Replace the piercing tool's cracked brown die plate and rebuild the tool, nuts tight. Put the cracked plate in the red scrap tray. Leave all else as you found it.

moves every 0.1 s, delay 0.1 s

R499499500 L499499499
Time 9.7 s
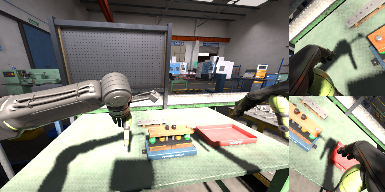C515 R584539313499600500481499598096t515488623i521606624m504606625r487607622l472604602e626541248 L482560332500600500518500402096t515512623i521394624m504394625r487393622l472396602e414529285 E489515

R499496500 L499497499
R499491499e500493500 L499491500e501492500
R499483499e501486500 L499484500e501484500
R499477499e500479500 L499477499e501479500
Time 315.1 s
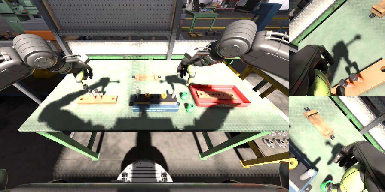C548 R550570340499600500479500598044t515517625i521576625m504576625r487577622l473579609e619539276 L434576340500600500500500400031t516484607i516421608m506457574r490459566l478461560e373547271 E500548

R525534507500511499500
R513534503501509499500e504509495
R505526501501506499500
R502513499500503500500
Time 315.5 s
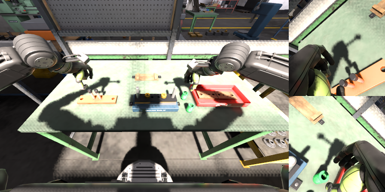C548 R558584342500600500492500600044t515517625i521576625m504576625r487577622l473579609e622544273 L434576340500600500499500400031t516484607i516421608m506457574r490459566l478461560e373547271 E500548

R500504499500501500500
R500499499
hold
R500500499
R500506499
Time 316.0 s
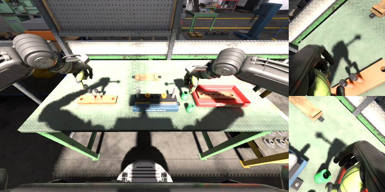C548 R558585342500600500493500600044t515517625i521576625m504576625r487577622l473579609e622544273 L434576340500600500499500400031t516484607i516421608m506457574r490459566l478461560e373547271 E500548

R499514499
R499521499
R499525498
R499523498
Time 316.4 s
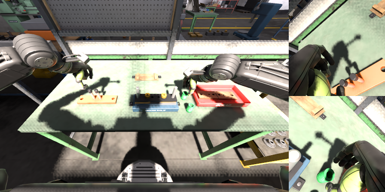C548 R557592343500600500493500600044t515517625i521576625m504576625r487577622l473579609e622548273 L434576340500600500500500400031t516484607i516421608m506457574r490459566l478461560e373547271 E500548

R499516498
R500508499
hold
hold
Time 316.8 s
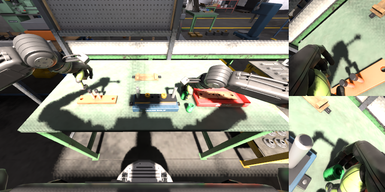C548 R557599342500600500493500600044t515517625i521576625m504576625r487577622l473579609e622549273 L434576340500600500499500400031t516484607i516421608m506457574r490459566l478461560e373547271 E500548

hold
Rt500506500i500495500m500495500r500495500l500496500
hold
R500499499t500506500i500495500m500495500r500495500l500496500
Rt500505500i500495500m500495500r500495500l500496500
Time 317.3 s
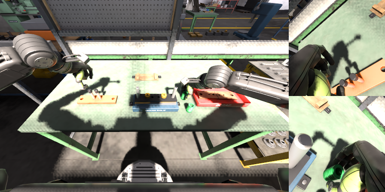C548 R557599342500600500493500600034t515522625i521571625m504571625r487572622l473575609e622549273 L434576340500600500499500400031t516484607i516421608m506457574r490459566l478461560e373547271 E500548

Rt500505500i500495500m500495500r500495500l500496500
Rt500505500i500495500m500495500r500495500l500496500
Rt500506500i500495500m500495500r500495500l500496500
Rt500503499i500499500m500499500r500494500l500492500
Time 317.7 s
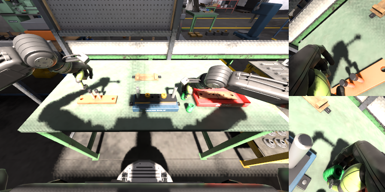C548 R557599342500600500493500600025t515526625i521566626m504567626r487566622l473570609e622549273 L434576340500600500499500400031t516484607i516421608m506457574r490459566l478461560e373547271 E500548

Rt501509497i500496499m500498499r500496500
Rt501516495i500493498m501497498
Rt501518495i500491498m501495498
Ri500491497m501494498r500499500
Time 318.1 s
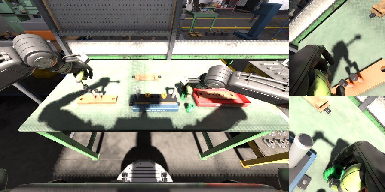C548 R557599342500600500493500600023t515529624i521566626m504567625r487562622l473564609e622549273 L434576340500600500500500400031t516484607i516421608m506457574r490459566l478461560e373547271 E500548

Rt501514496m500494498
hold
Ri499492498
R500495499t501511497i499494498
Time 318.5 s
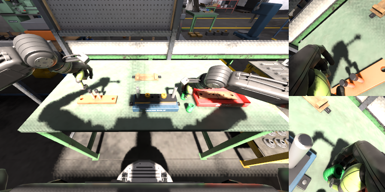C548 R557599342500600500493500600023t515529624i521566625m504567625r488561622l473564609e622549273 L434576340500600500499500400031t516484607i516421608m506457574r490459566l478461560e373547271 E500548

R500486499
R500474500
R500460500m500495498
R499451499t501513496i500492498e497481502
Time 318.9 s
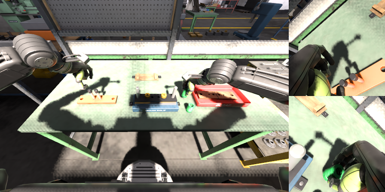C548 R557589342500600500493500600023t515528624i521566625m504567625r488561622l473564609e622546273 L434576340500600500499500400031t516484607i516421608m506457574r490459566l478461560e373547271 E500548

R497447499t501515496i500491498m501494498e496478503
R492448498t501516495e492477507
R484451497
R474461496
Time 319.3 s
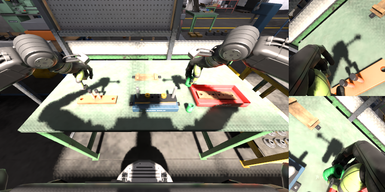C548 R553567342500600500493500600023t515529624i521566625m504567625r488561622l473564609e618537277 L434576340500600500499500400031t516484607i516421608m506457574r490459566l478461560e373547271 E500548

R460477493i499490498m500493498
R451490491
R448496490e468483527
R448498490500500501500e466484525
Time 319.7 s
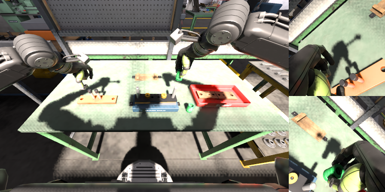C548 R534561339501600500493500600023t515529624i521566626m504567626r488561622l473564609e606529288 L434576340500600500499500400031t516484607i516421608m506457574r490459566l478461560e373547271 E500548

R449499489e464486524
R449499490e459488524
R449499490e456488522
R449499490e455489518
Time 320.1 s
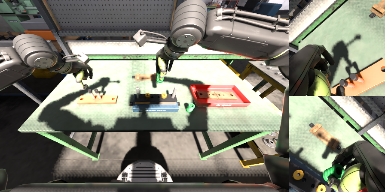C548 R511561335500600500493500600023t515529624i521566626m504567626r488561622l473564609e589523299 L434576340500600500499500400031t516484607i516421608m506457574r490459566l478461560e373547271 E500548

R450499490e454490515
R457501491e459493511
R470504494
R484506496
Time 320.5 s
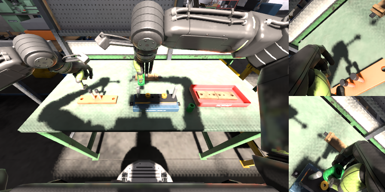C548 R493562332501600500493501600023t515529624i521566626m504567626r488561622l473564609e572520304 L434576340500600500500500400031t516484607i516421608m506457574r490459566l478461560e374547271 E500548

R495503498
hold
hold
hold
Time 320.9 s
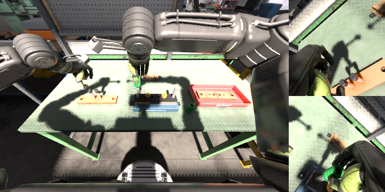C548 R491563332500600500493500600023t515529624i521566626m504567626r488561622l473564609e570520304 L434576340500600500499500400031t516484607i516421608m506457574r490459566l478461560e374547271 E500548

Rt500515496i500490497
hold
R502499498
hold
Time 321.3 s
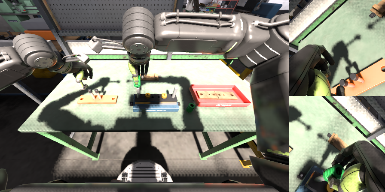C548 R491563332500600500493500600023t515529624i522566625m504567626r488561622l473564609e570520304 L434576340500600500499500400031t516484607i516421608m506457574r490459566l478461560e374547271 E500548

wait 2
R501499499
R502502499
R502504500
R502504500500499500500
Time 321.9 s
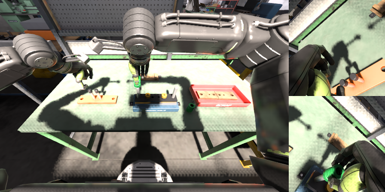C548 R492564332500600500493500600023t515529624i522565625m504567626r488561622l473564609e571521305 L434576340500600500499500400031t516484607i516421608m506457574r490459566l478461560e374547271 E500548

R502504500
R502504499
R501504499t502515496i499491497m501493497
R501503499
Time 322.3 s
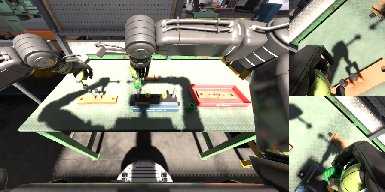C548 R492566332500600499492501600023t515529624i522565625m504567626r488561622l473564609e571522305 L434576340500600500499500400031t516484607i516421608m506457574r490459566l478461560e374547271 E500548

R501504499
R501504499
R501503499
hold
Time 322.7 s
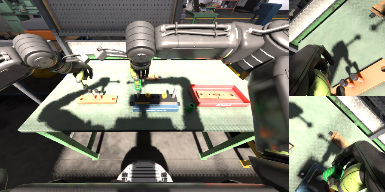C548 R492569332500600500492500600023t515528624i521565625m504567625r488561622l473564609e571523305 L434576340500600500499500400031t516484607i516421608m506457574r490459566l478461560e374547271 E500548

hold
hold
R501507499
R501516499
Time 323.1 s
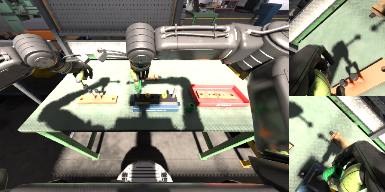C548 R492570332500600499492501600023t515528624i521565625m504567625r488561622l473564609e571524306 L434576340500600500499500400031t516484607i516421608m506457574r490459566l478461560e374547271 E500548

R501521499
R501521498
R501520498e499508503
R501518499e499505502
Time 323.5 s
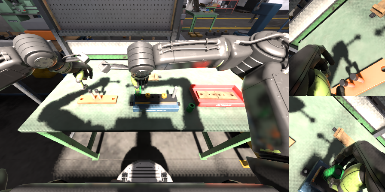C548 R492580332500600499492501600023t516528624i521565625m504566625r488561622l473564609e571529307 L434576340500600500499500400031t516484607i516421608m506457574r490459566l478461560e374547271 E500548

R501509499e499505502
R501502499e499503501
hold
hold
hold
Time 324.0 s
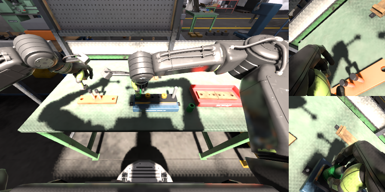C548 R492583332500600500492500600023t516528624i521565625m504566625r488561622l473564609e571530308 L434576340500600500499500400031t516484607i516421608m506457574r490459566l478461560e374547271 E500548

R501501499
R501503499
R501504499
R501504499
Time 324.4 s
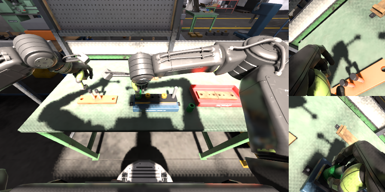C548 R492584332500600500492500600023t516528624i521565625m504566625r488561622l473564609e571531308 L434576340500600500500500400031t516484607i516421608m506457574r490459566l478461560e374547271 E500548

R501504498
R501498499
R501498499
hold
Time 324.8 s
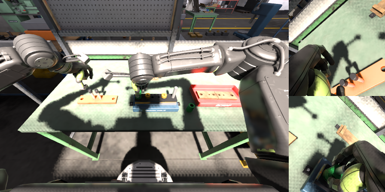C548 R492584332500600500492500600023t516528624i521565625m504566625r488561622l473564609e571531308 L434576340500600500499500400031t516484607i516421608m506457574r490459566l478461560e374547271 E500548

hold
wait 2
R501500499t501510498i499495499m500496499
Rt500502500i500499500m500499500
Rt500498500i500502500m500502500r500502500l500502500
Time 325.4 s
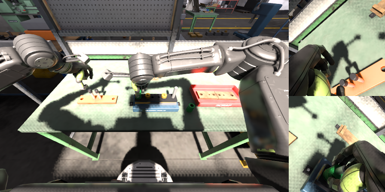C548 R492584332500600500492500600023t516527624i521565625m504566625r488561622l473564609e571531308 L434576340500600500499500400031t516484607i516421608m506457574r490459566l478461560e374547271 E500548

R501499499t500497500i500504500m500504500r500504500l500504500
Rt500492500i500508500m500508500r500512500l500511500
R501496499t500490499i500509500m500509500r500513500l500513500
R501487499t500493500m500505500r500511500l500511500
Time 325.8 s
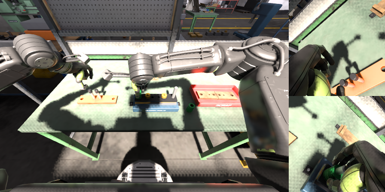C548 R492584332500600499492501600035t515522625i521572625m504573625r487569622l472571610e571531308 L434576340500600500499500400031t516484607i516421608m506457574r490459566l478461560e374547271 E500548

R502476499t500497500m500502500
R508466498
R517462497t500501500
R533475494
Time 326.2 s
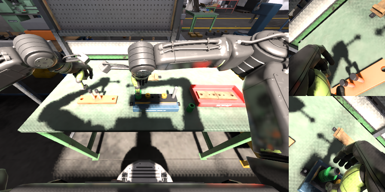C548 R494573331500600500492500600044t515517624i521576625m504576625r487577622l472579610e575525305 L434576340500600500499500400031t516484607i516421608m506457574r490459566l478461560e374547271 E500548

R547491492e546498483
R554498492
R555499491
R553500491500500500500
